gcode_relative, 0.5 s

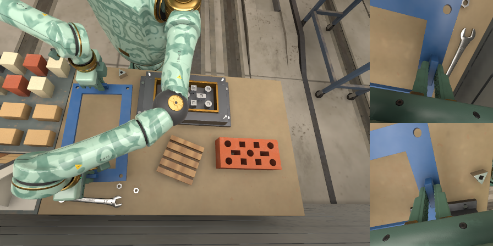R 371 100 124, 0 0 -100, -82 -57 0, 12. L 625 277 125, 1 0 -100, 82 57 0, 12. Base. Camera 512 477 691, -32 -9 -94, -54 84 10

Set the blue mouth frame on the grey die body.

T1 G91 G1 X-4.2 Y-5.1 Z2.7 A0.3 B-0.2 C0.0 S0.0
T2 G91 G1 X-4.1 Y-5.3 Z4.9 A0.3 B-0.2 C0.0 S0.0
M100 (base) -3.9 -4.6 14.1
